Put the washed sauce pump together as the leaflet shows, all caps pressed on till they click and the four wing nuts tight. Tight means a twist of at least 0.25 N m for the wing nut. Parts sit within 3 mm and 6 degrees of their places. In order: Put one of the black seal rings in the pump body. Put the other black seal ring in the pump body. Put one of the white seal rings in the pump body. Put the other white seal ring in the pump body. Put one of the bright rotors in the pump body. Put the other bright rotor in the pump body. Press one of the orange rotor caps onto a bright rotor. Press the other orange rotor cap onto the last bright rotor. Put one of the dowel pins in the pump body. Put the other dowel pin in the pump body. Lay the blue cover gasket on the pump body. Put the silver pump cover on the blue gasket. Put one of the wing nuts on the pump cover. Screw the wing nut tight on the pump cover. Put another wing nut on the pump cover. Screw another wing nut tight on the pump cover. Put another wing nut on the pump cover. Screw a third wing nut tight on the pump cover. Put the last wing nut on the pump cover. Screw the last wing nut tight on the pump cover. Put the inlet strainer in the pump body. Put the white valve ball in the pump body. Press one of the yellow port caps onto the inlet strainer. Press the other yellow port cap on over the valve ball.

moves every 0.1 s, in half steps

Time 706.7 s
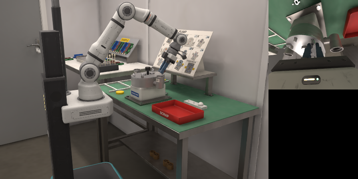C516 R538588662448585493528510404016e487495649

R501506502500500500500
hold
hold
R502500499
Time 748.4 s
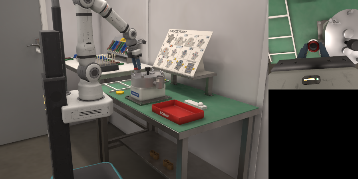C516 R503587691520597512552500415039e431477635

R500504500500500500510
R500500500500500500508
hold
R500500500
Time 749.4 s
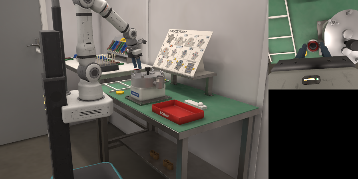C516 R504585691520597513552500415047e431477635

R547466472
R577470455498502501500
R599476439496504501500
R606482428497508503500
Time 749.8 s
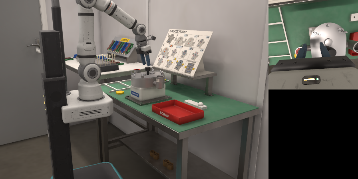C516 R520579681519598511551500414044e434477637

R604488416496512506500
R596494406494514508500
R586504395494514508500
R577516389494516508500
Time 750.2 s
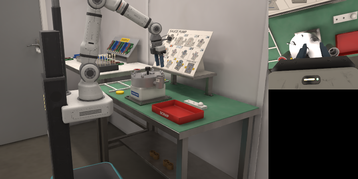C516 R539579661513599508542501409044e448479640

R573532391493516509500
R574546397493518511500
R580558408495518510500
R585564416495516510500
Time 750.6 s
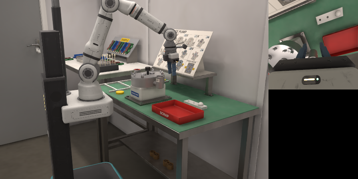C516 R556589640506600503531501405044e467484638

R591566427494514508500
R595566434496514508500
R599568439496512508500
R600570441498510505500
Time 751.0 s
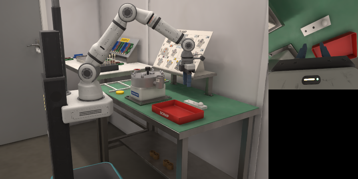C516 R576602626500600501522501402044e491497633

R596576447
R583576453
R559568470
R534552483
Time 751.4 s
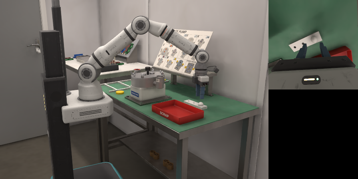C516 R591617618499600501521501402044e509513627

R513528495
R504510499
hold
hold
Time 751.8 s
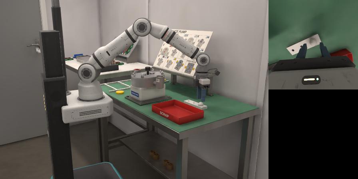C516 R592619617500600501521501402044e511516627

R501520502
R501538502
R500540500
R498528501500500500480
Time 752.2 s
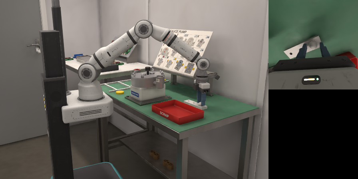C516 R592626617500600501521501402044e513518627

R498514501
hold
hold
hold
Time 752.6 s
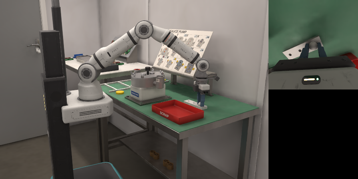C516 R592627618500600501521501402029e513519627

hold
R500496500
R496482501500500500493
R491462503500500500504
R470436511
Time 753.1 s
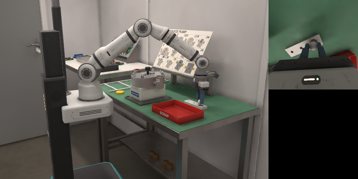C516 R590622618500600501521501402028e511517627

R447420519
R427414528
R417416534
R410422539
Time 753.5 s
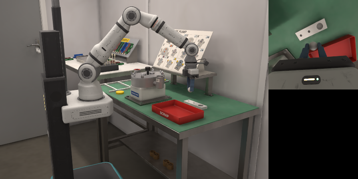C516 R575604624500600500521500402028e497501631

R404426541
R403426539
R406424534
R403426531
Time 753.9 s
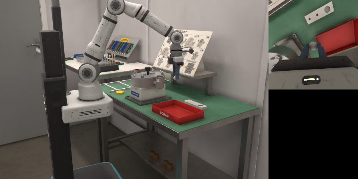C516 R555589632500600500521500402028e476487635

R399436528
R405460526
R420484525
R447506517
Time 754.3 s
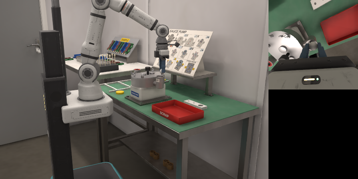C516 R537582637500600500521500402028e455480637

R474520509
R492524503
R498524501
R500516500
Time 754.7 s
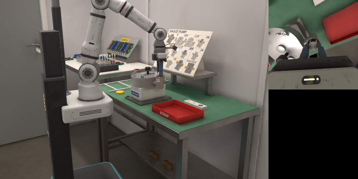C516 R535587638500600500521501402028e455480637

R500512500
hold
R500504500500500500510
R500500500500500500509
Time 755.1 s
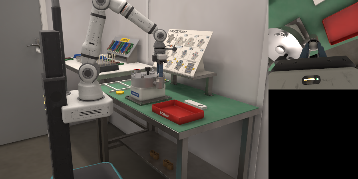C516 R535588638500600500521501402029e455480637

R500500500
hold
hold
hold
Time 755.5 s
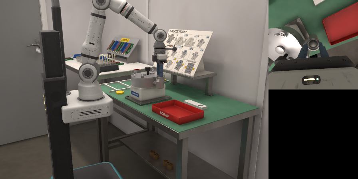C516 R535588638500600500521501402037e456480637

hold
hold
hold
hold
R500496500500500500534
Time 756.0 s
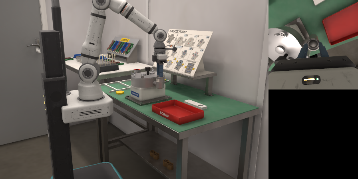C516 R535588638500600500521501402037e456480637

R500478500
R499460504
R495446523
R493446545
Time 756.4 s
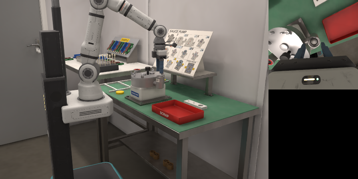C516 R535581640500600500521500402057e452479637

R485466578
R483488606
R479508624
R478516629
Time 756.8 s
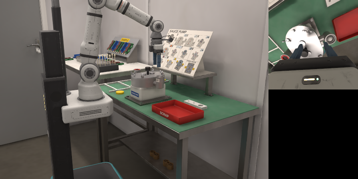C516 R531577660500600500521500402071e449479641

R478520629
R479518631
R479516631503500501500
R481512630
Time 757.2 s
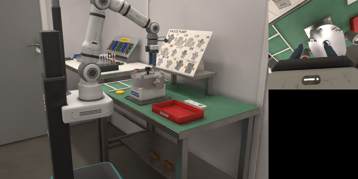C516 R527580687499600499521499402071e453480648

R481510632
R482508634
R482508634
R483510631
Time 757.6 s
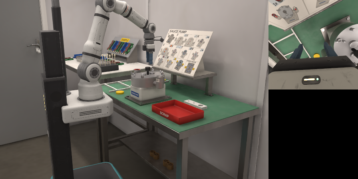C516 R523582714499600499521499402071e459484660

R483516631502506499500
R485522631503512497500
R490536627502522495500
R498550620502532493500
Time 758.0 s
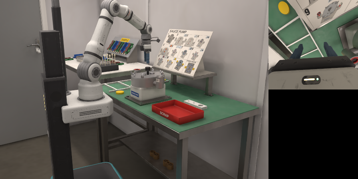C516 R520586741501600499512499401071e464491675

R521562612501542491500
R545566603500546489500
R573560591500546489500
R591554582500542489500
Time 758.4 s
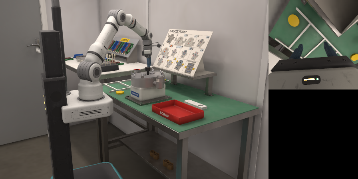C516 R528599763508600497481498402071e473506694

R598554573499534492500
R598560567498526494500
R585576554501514496500
R567586540
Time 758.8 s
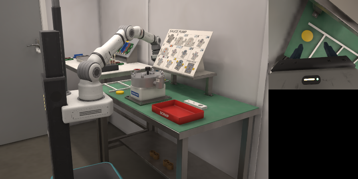C516 R547612777511599494462498407071e486532708

R542578523501500497500
R521560512
R507532502
R504510499
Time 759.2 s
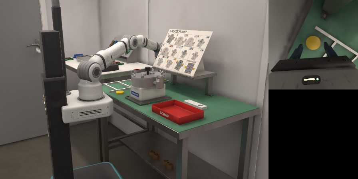C516 R552624781512599494462499407071e490545712

hold
hold
R500516500
R502530499
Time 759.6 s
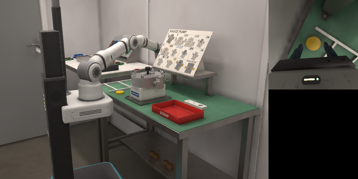C516 R552625780512599494462499407071e490545712

R502534499
R502522499500500500477
R499508498
hold
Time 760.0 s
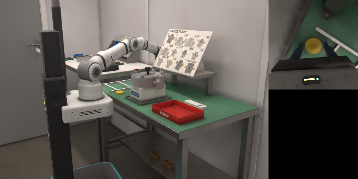C516 R553630780512599494462499407067e491548713

hold
R500500500
hold
R497498499
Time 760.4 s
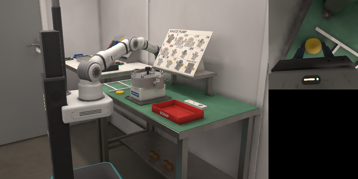C516 R553630780512599494462499407057e491547712

R492484494
R483464487
R464442470
R443430453
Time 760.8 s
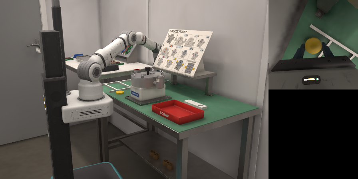C516 R547622776512599494463499407056e488537710

R425424440
R419426435
R412434434
R410440432
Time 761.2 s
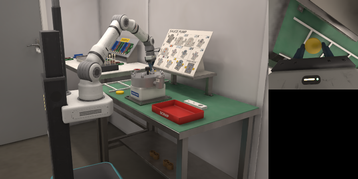C516 R530607762512599495463500407056e476511698

R411450424
R420456414499498503500
R438452403499482503500
R457444397498464501500
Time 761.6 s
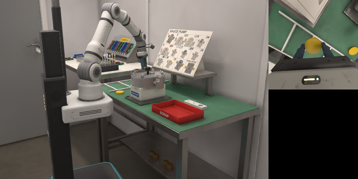C516 R515597744512599496471499404056e463494682

R469440390500448500500
R475444388498436501500
R476452385498432501500
R475462384498434501500
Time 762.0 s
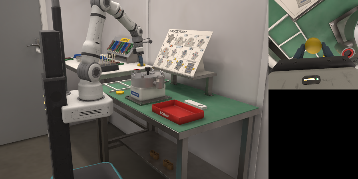C516 R509586720513599502516500401056e451482660

R474472380498448501500
R472482380498466501500
R474492392498482501500
R478500408
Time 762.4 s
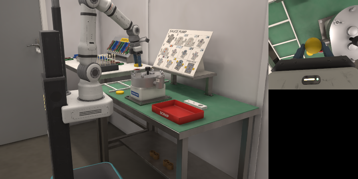C516 R503583696512599505537500407056e438478641

R485512441
R494518470
R499514492
hold
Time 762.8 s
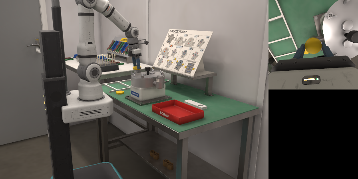C516 R502586690512599504537500407056e434477638

hold
hold
R503500501
R504504501
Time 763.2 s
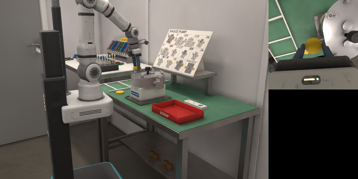C516 R502586691512599504537500407056e434477638

R503510501
R500516500
R500516500
R500516500
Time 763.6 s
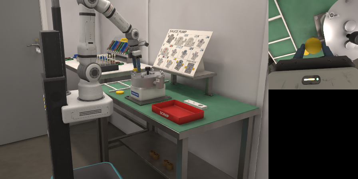C516 R502589691512599504537500407056e436477639

R500514500
R500518500500500500500
R500518500
R500516500
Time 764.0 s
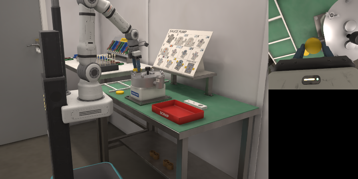C516 R502589691513599505537500407057e436477640

R500508500
R500498500
R500496500
hold
hold
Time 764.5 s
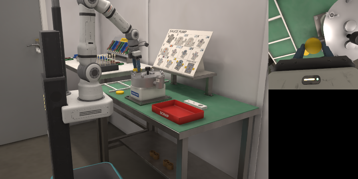C516 R502589691512599505537500407056e436478639

R500500500
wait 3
R500500500500500500510
hold
hold
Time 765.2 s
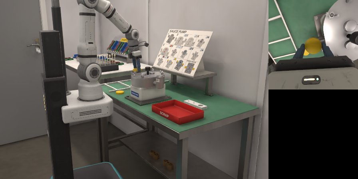C516 R502589691512599505537500407062e436477640

hold
hold
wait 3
R498482501500500500505
R494464500500498500500
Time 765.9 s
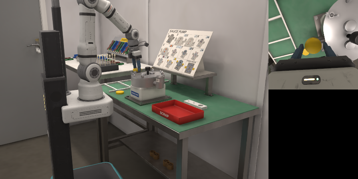C516 R502588691512599505537500407069e435477639

R472460504499490503500
R443472508498478505500
R414498508493462511500
R397526503490446514500
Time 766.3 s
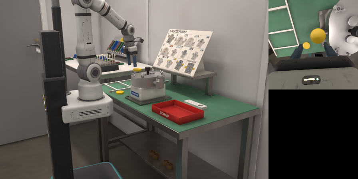C516 R491583692508600504551499414071e429478633

R401558502487434517500
R416584503485430516500
R443604508482432515500
R464614513483436512500
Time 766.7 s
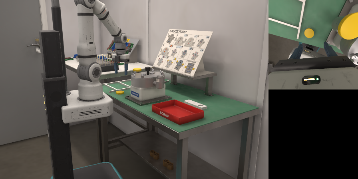C516 R474599692497600494585499448071e435477640

R481614518488452508500
R492606518493468505500
R497582514496484501500
R500554511
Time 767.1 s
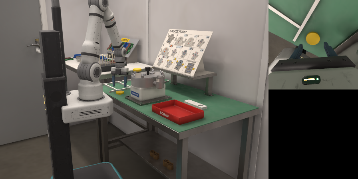C516 R471620696496599486596500472071e449482663

R499526504
hold
hold
hold
